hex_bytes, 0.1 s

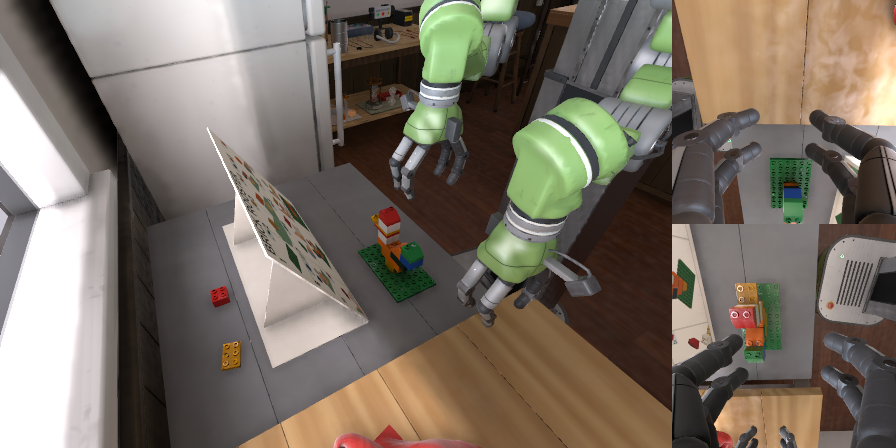R 148 354 512, -1 100 0, 89 1 45, 75, tips 19 -46 147, 18 46 146, -18 46 147, -18 -45 147. L 216 423 292, 0 100 0, -90 0 -44, 46, tips 19 31 147, 18 -31 147, -18 -30 146, -18 30 147. Base. Camera 559, -3 66 75, 100 5 0

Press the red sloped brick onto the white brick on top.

8008008008008008005F6800800800800800800800800800800800800800800800800800800A2A800800800800800800800800800800800800800800800
